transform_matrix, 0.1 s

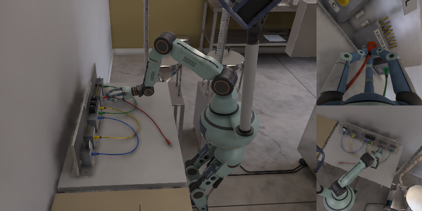R 616 -230 902, 98 0 -22, 11 -87 49, 9, tips 0 -12 147, 12 7 148, -10 5 148. Base. Camera 437 1266 1856, -7 -82 -57, -100 7 2
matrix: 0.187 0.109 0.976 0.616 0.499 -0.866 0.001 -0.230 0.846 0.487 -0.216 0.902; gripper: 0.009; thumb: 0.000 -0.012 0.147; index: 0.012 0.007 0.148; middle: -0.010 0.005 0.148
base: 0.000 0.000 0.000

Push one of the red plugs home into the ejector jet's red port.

matrix: 0.187 0.109 0.976 0.617 0.500 -0.866 0.001 -0.230 0.846 0.488 -0.216 0.902; gripper: 0.000; thumb: 0.000 0.004 0.137; index: -0.010 -0.005 0.132; middle: 0.012 -0.007 0.131
